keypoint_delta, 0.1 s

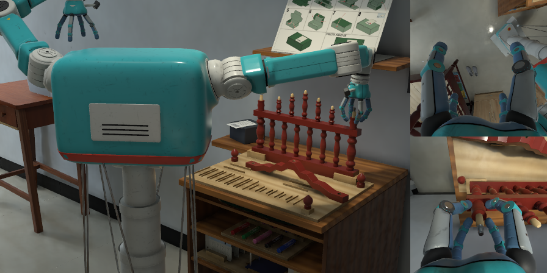R 506 506 1820, -7 100 2, -7 -2 100, 37, tips 0 -25 123, 25 0 123, 0 25 123, -25 0 123. L -463 242 2003, 0 100 0, 99 0 -11, 126, tips 0 73 123, 73 0 123, 0 -73 123, -73 0 123. Base. Camera 746, 0 30 95, 100 1 0

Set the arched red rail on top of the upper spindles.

R500500500501500496500500505t500498500i503500500m500503500r497500500 L500500500 B500500500
